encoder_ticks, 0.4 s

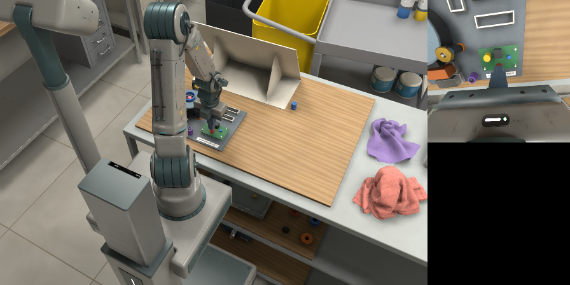R joints -30 24 -20 136 20 22 -5, 397 73 73, 1 -1 -100, -2 -100 1, 0. Torso joints 524. Base. Camera -467 -446 1180, 55 33 -77, 48 -88 -3
1705,2322,1824,3596,2276,2298,1987,0,524,0,0,2048

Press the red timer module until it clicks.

1733,2353,1853,3596,2298,2267,1966,0,524,0,0,2048
